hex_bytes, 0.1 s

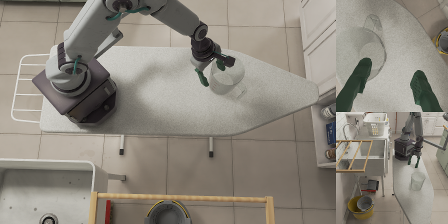R 142 836 345, 33 92 -19, -72 12 -68, 60. Camera 1932, 0 97 25, 100 0 0

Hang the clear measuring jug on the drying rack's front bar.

7C17C182F800800800677
